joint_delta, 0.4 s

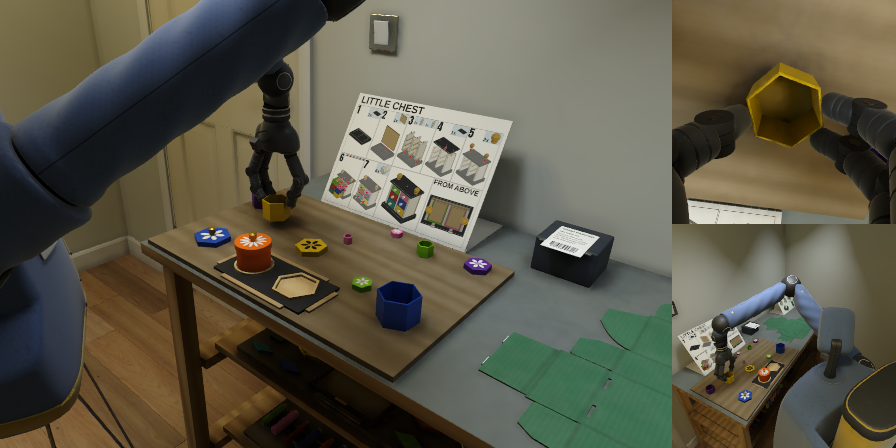R joints 123 0 -104 104 -67 28 71, 595 229 82, 0 1 -100, -57 82 1, 48, tips 0 -36 177, 15 37 178, -15 32 178. Torso joints 429. Base. Camera 300 -876 545, 33 84 -42, 93 -36 2

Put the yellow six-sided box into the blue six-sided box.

R512585488548488505505498t500501500i500496499m500501500 B500500500
